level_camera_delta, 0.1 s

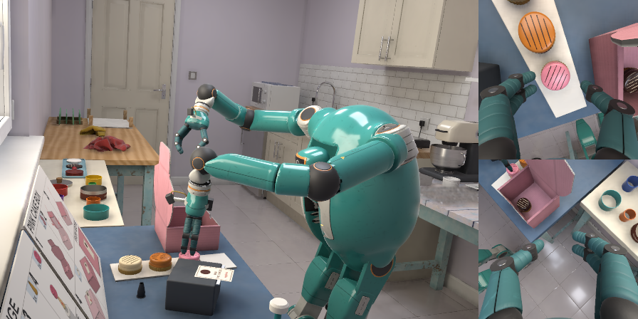R -153 322 1596, -19 84 -51, -94 0 34, 44, tips 0 -31 146, 12 30 147, -12 30 147. L -89 487 1169, -9 99 10, 1 -10 99, 69, tips 0 44 145, 12 -43 147, -12 -42 146. Base. Camera 560, 2 21 98, 100 -9 0

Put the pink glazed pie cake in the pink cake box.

R500500500500500500501t500500500i500500500m500500500 L499521502501498500504t500502500i500498500m500498500 B500500500
